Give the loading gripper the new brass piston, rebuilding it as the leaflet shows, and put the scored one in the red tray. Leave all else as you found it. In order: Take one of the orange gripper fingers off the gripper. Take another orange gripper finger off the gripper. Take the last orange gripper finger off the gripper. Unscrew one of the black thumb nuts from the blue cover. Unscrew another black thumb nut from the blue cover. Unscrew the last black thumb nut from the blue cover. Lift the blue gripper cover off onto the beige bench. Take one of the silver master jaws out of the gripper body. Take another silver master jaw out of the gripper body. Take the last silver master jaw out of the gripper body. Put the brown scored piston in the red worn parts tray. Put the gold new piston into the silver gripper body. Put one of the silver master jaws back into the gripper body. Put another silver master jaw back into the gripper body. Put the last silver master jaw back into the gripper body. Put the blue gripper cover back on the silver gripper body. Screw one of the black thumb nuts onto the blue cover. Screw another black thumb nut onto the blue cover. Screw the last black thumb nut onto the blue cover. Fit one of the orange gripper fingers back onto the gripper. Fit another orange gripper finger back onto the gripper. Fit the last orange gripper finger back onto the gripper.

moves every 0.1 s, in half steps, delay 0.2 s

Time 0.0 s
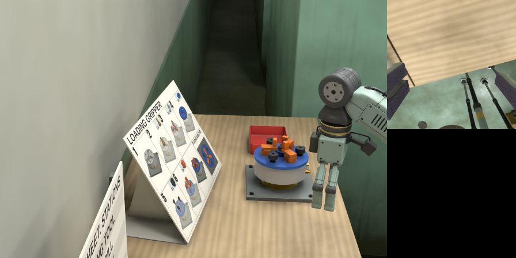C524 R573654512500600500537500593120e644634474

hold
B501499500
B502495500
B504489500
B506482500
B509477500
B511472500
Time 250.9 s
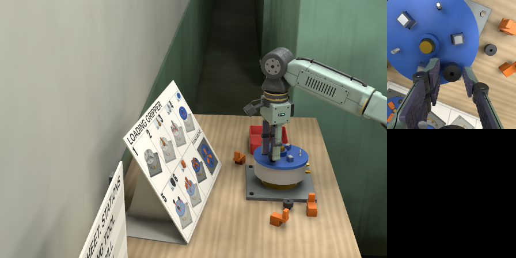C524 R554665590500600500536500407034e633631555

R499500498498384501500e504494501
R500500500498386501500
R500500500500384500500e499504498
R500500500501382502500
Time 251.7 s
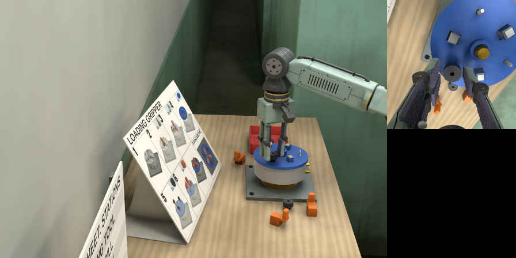C524 R554665589499600500594500533034e635627556

R501500502500386500500
R500500500500384500500e497506499
R500500500500386500500
R500500500500386500500e498500501
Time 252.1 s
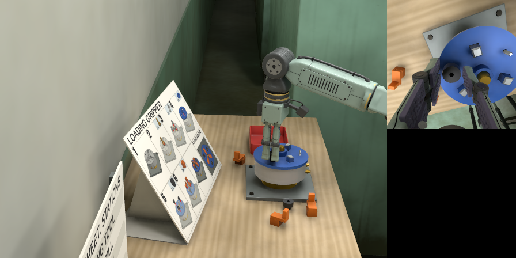C524 R554665590499600500530500595034e635627556

R500500500498384501500e499496503
R500500500500384500500
R500500500500386500500e498502501
R500498500500384500500
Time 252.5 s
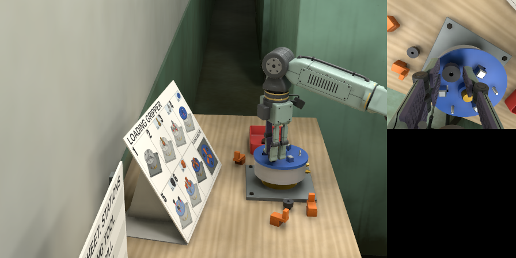C524 R554665590500600499451500587034e635627556

R500500500500384500500e496506499
R500500500500382500500
R500500500500384500500e500500500
R500500500498384501500e498500501
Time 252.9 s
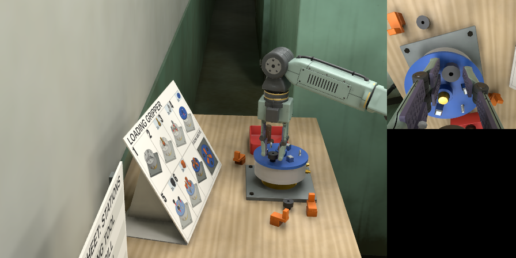C524 R554665590500600500403500523034e635626556

R500500500498386501500
R500500500498392501500e503496501
R500500500500432500500
R500500500500472500500
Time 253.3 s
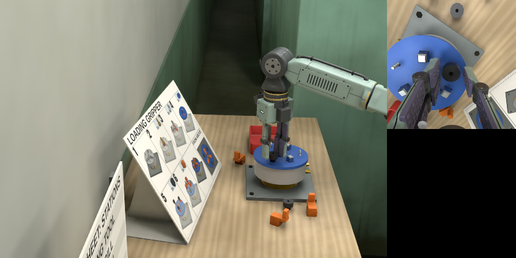C524 R554665590501600500417500445034e635626557

hold
R500500500500500500482
hold
hold
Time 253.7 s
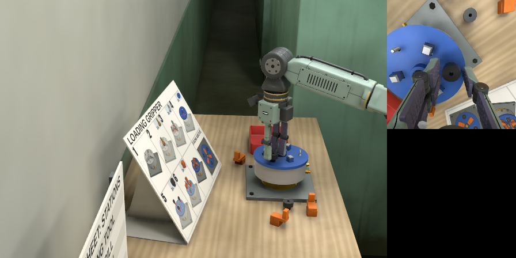C524 R554665590501600500430500428034e635626557

hold
hold
hold
hold
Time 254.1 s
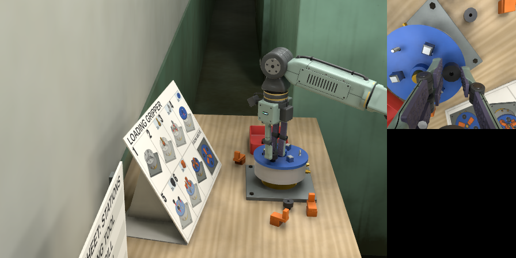C524 R554665590501600500430500428027e635626557

hold
R500500500501508502500
R500500500501546502500
R500500500500588500500
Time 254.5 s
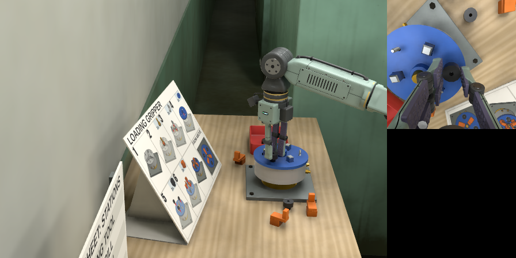C524 R554665590501600500430500428026e635626557

R500500500500610500500e487526493
R500500500500614500500
R499500498500616500500e497506499
R497500499500616500500e501498502
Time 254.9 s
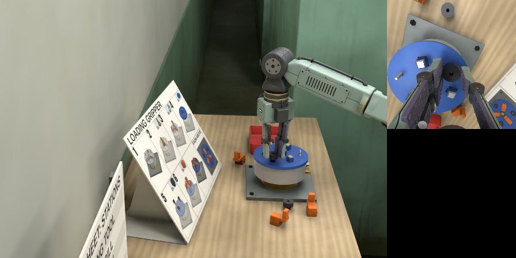C524 R554665590500600500402500481026e633630555

R497500499500616500500e498502501
R497500499500616500500e500498500
R497500499500616500500e500498500
R497500499500614500500e498502501
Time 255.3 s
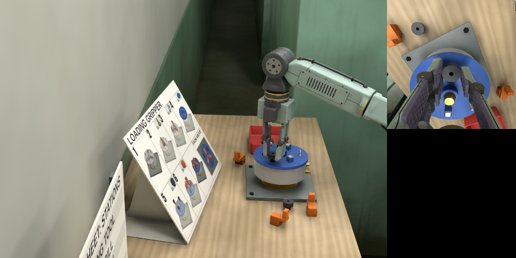C524 R554665590500600500420500560026e633632555

R497500499500614500500e501496502
R497500499500616500500e498500501
R497500499500616500500e500496500
R497500499500614500500e500498500
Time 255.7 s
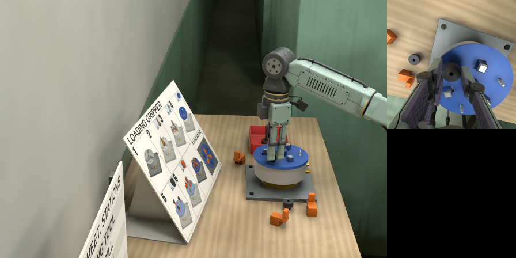C524 R554665590500600500490500599026e633632555

R498500501500614500500e496502501
R498500501502614499500e501496502
R498500501502616499500e499496503
R498500501502614499500e496502501
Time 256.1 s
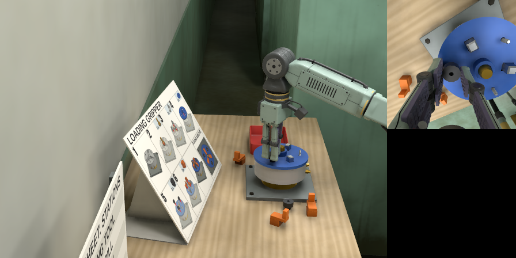C524 R554665590500600500565500576026e633632555

R498500501502616499500e498500501
R498500501502616499500e496502501
R498500501499616498500e497498503
R498500501499614498500e497496503
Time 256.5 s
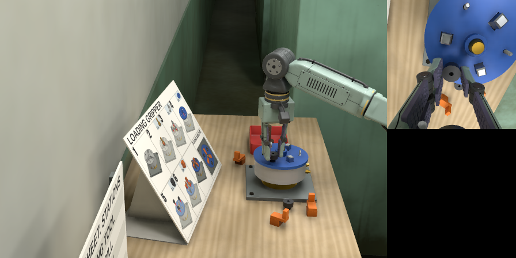C524 R554665589500600500600500503026e633632555

R498500501501614497500e494502502
R498500501501614497500e499496503
R498500501500616500500e498500501
R498500501500614500500e494510500
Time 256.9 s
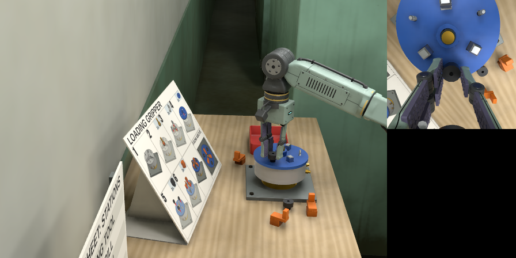C524 R554665589500600500578500437026e633632555

R498500501500618500500
R498500501500610500500e494510500
R498500501500572500500
hold
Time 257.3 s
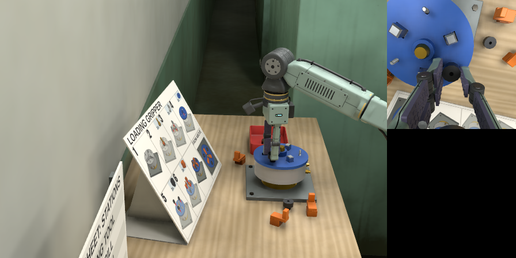C524 R554665590500600500496500400026e631634555

hold
hold
R500500500500500500514
R500500500500500500508
hold
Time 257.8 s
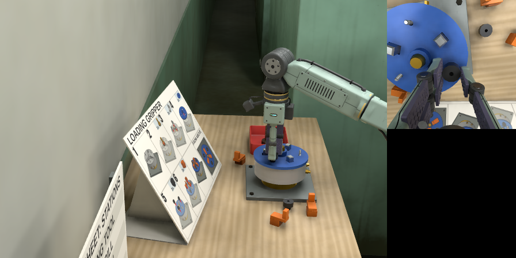C524 R554665590500600500475500403026e631635555

hold
R500500500500474500500e503490501
R500500500500430500500e508478504
R500500500500398500500
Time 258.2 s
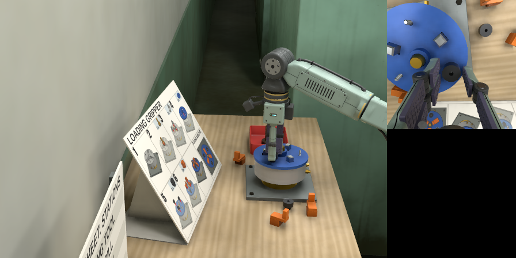C524 R554665590500600500475500403034e631635555

R500498500500386500500e512474505
R500500500500384500500e514468506
R499498498498386501500
R500500500498386501500e504494501
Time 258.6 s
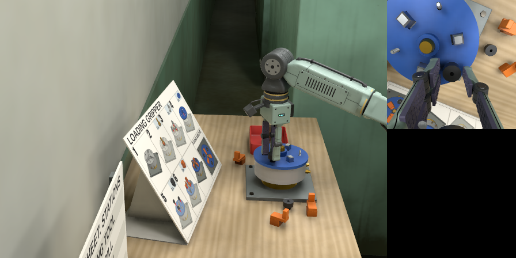C524 R554665590501600500536500407034e633630556

R500500500501384502500
R500502500501384502500e501506497
R500500500500384500500
R501500502500384500500e500500500
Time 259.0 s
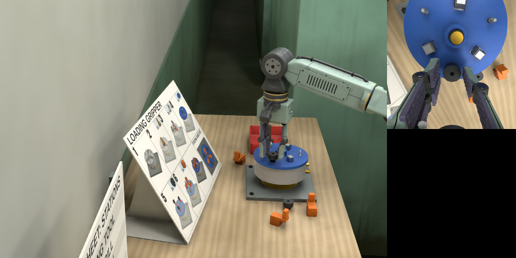C524 R554665590500600500593500462034e634627556

R500498500500384500500e499502498
R500500500500386500500
R500500500500384500500e500502500
R500500500498384501500
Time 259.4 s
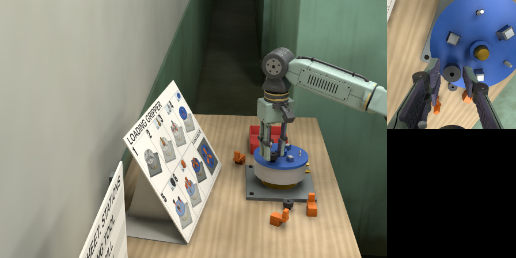C524 R554665590500600500590500543034e635627556

R500500500500386500500e500498500
R500500500500386500500e499502498
R500500500500386500500
R500502500500384500500e498504501
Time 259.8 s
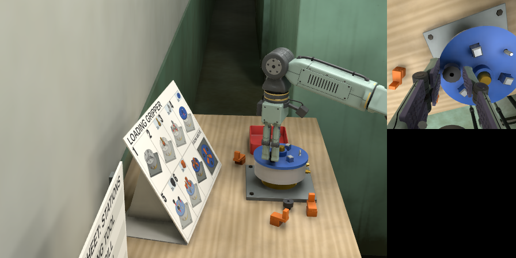C524 R554665590500600500539500592034e635626556

R500500500498386501500
R500500500498384501500e497506499
R500498500500386500500
R500500500501386502500e499502498
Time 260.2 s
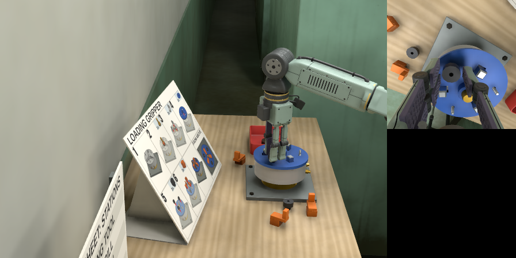C524 R554665590500600500460500592034e635627556

R499500498500384500500e499504498
R500500500500386500500
R500500500500386500500e498500501
R500500500498386501500
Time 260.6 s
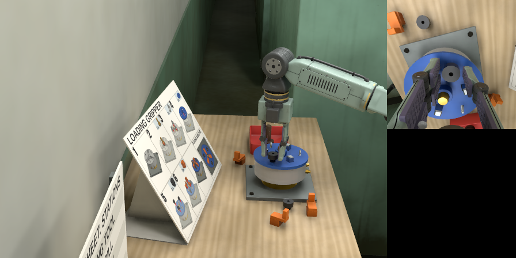C524 R554665590500600500403500522034e634627556

R500500500498384501500e501498502
R500500500500410500500
R500500500501454502500
R500500500
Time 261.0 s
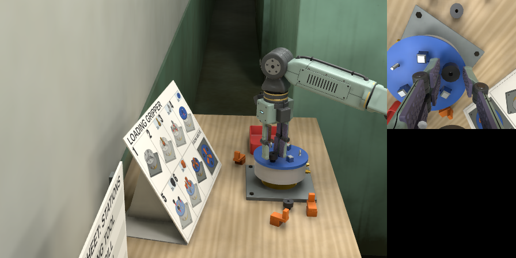C524 R554665589501600499417500444034e635626557

hold
R500500500500502500483
hold
hold
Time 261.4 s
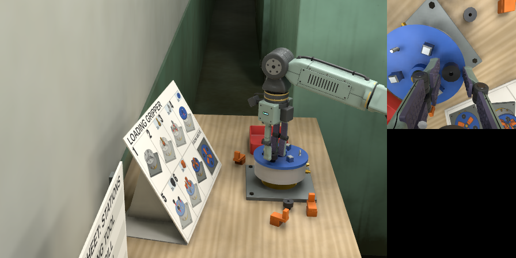C524 R554665590500600500431500428034e635626556

hold
hold
hold
hold
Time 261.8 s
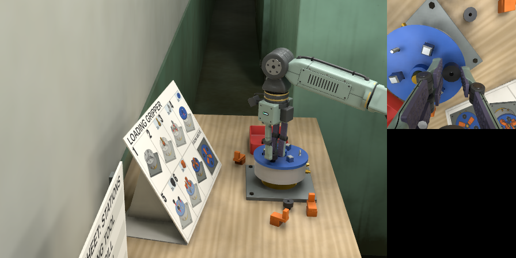C524 R554665590500600500430500429027e635626556

hold
R500498500500524500500
R500498500500566500500
R500498500500598500500e487526493
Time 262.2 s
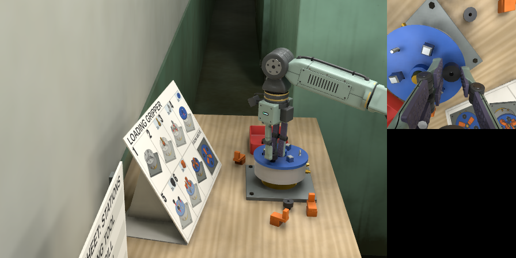C524 R554665590500600500430500429026e635626556

R500498500500608500500
R498500501499610498500e487522498
R497500499499614498500e496504501
R497500499500612500500e501496502
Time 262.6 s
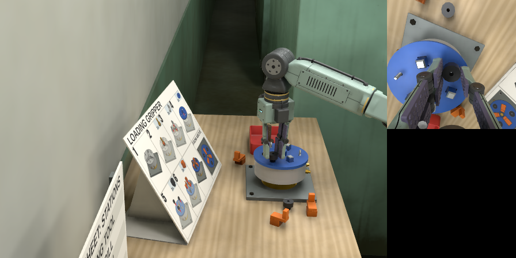C524 R554665590500600500405500470026e633631555

R497500499500612500500e498502501
R497498499499610498500e501496502
R497498499499612498500e498500501
R497500499500612500500e496506499
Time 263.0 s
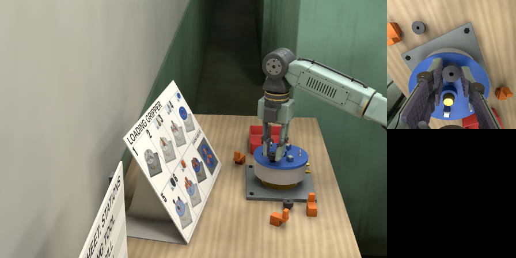C524 R554665590499600500418500557026e633632555

R497500499500614500500e501496502
R497500499500610500500e501496502
R497500499500610500500e500498500
R497500499500614500500e500496500
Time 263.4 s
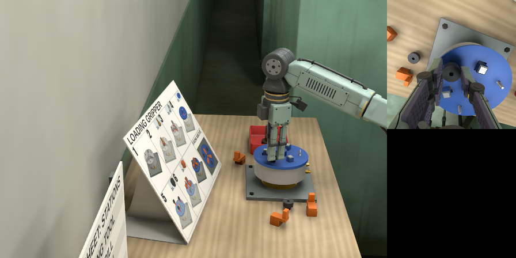C524 R554665590500600500474500597026e633632555

R498500501502614499500e498502501
R498500501502612499500e501496502
R498500501502612499500e501496502
R498500501502614499500e497504499
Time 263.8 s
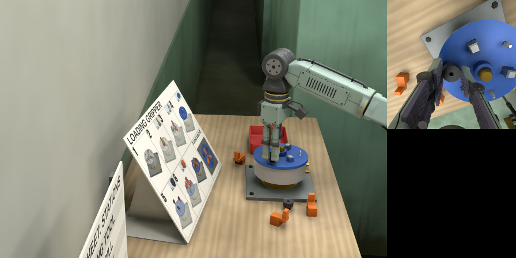C524 R554666590500600500559500581026e633632555

R498500501502612499500e498500501
R498500501502612499500e498500501
R498500501502612499500e499498503
R498500501500588500500e501488504
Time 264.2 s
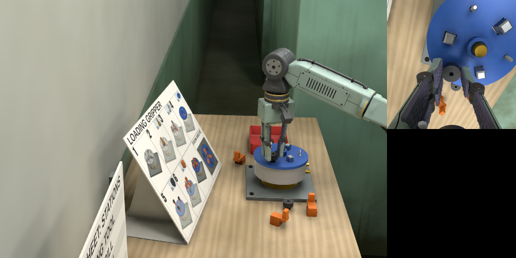C524 R554666589500600500597500524026e633632555

R498500501500548500500
R498500501500518500500
hold
hold
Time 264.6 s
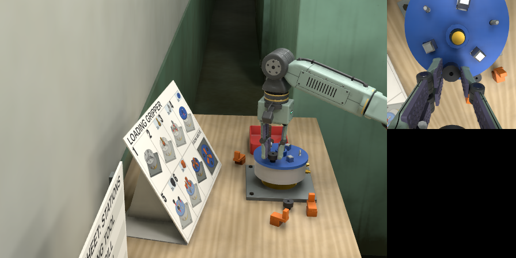C524 R554666589500600500590500457026e633631555

hold
R498500501500522500500
R498500501500542500500e496508499
R498500501500536500500
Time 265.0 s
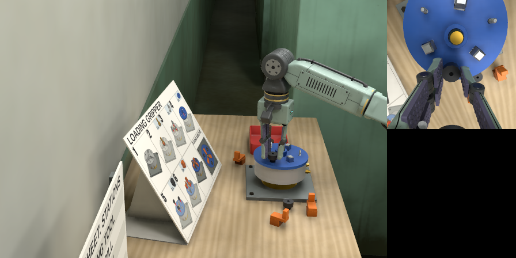C524 R554666589500600500589500455026e633631555

hold
hold
hold
R498500501501502502514
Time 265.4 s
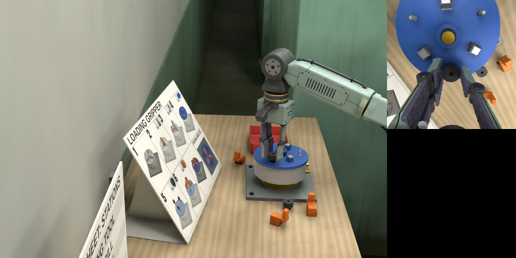C524 R554666589501600500579500438026e632632555

R498500501501502502508
hold
hold
R500500500
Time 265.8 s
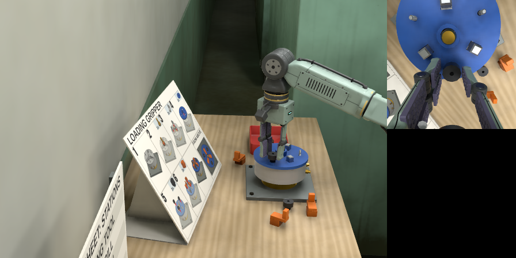C524 R554665590500600500578500437034e633632555

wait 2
R500486500
R500472500500498500500
R503464495500484500500e503474510
R507464487499470498500
R509464476500462500500
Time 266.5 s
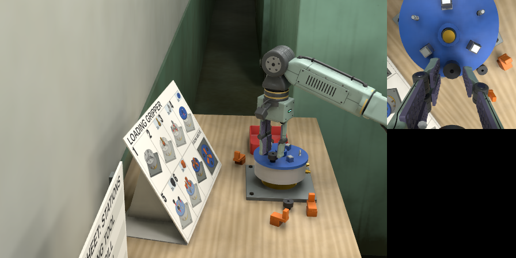C524 R554664589500600500578500437034e632631555

R512470471500462500500
R513478467500462500500
R514484464500460500500
R515494462500460500500
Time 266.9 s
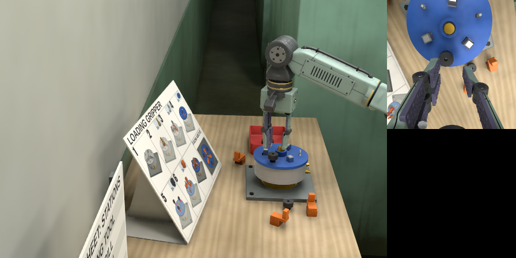C524 R555656586500600500589500455034e635626556

R517502461500460500500
R514512464500462500500
R513522467500462500500
R512530471499462498500
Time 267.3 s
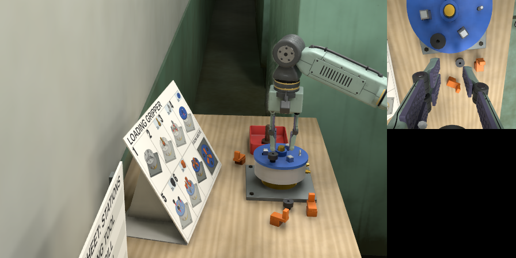C524 R559654578500600501599500485034e640626554

R510534478500462500500
R507538483500462500500e520506490
R506540486500462500500e518504492
R505540488498462501500
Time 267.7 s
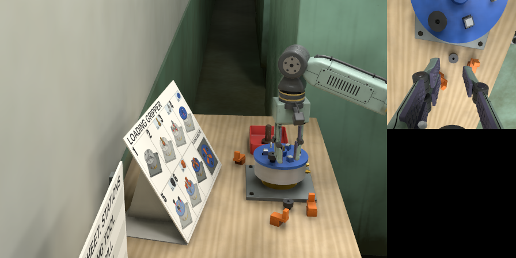C524 R561660572500600501599500512034e644628552

R505540488498462501500
R504542492500462500500
R503542495500462500500e510508493
R503544495500460500500
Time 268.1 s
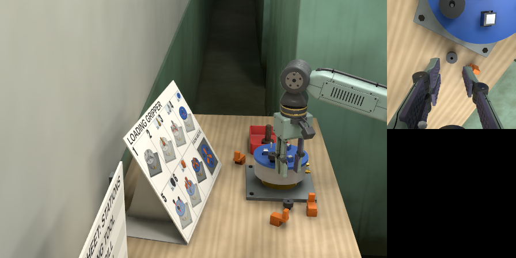C524 R562668569500600500592500539034e647629550

R501540496500462500500e503522491
R501542497500462500500e503526491
R500540500500464500500e505514494
R501538497500466500500
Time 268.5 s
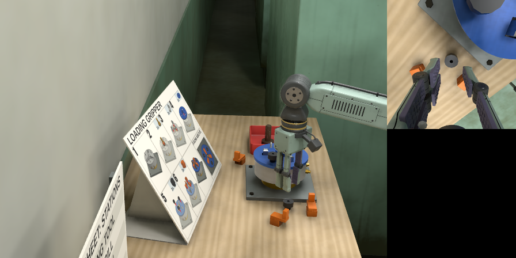C524 R563676568500600500579500561034e649632548

R499530498500472500500
R500518500500484500500
hold
hold
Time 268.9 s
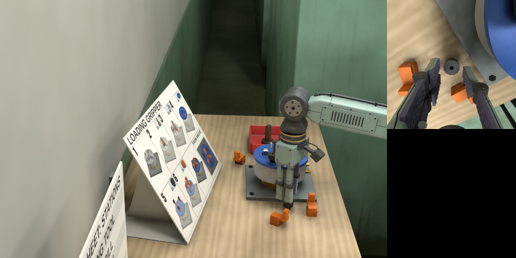C524 R563685568500600500560500580034e650635547

hold
R500508500
R500516500
R500520500
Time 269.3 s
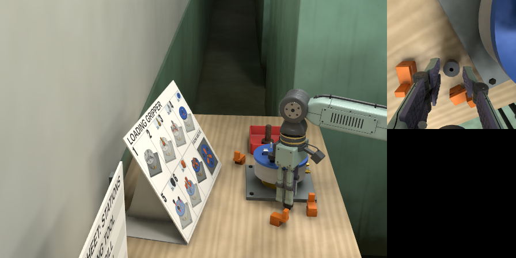C524 R563685568500600500558500581034e650635547

R500518500
hold
R500504500
hold
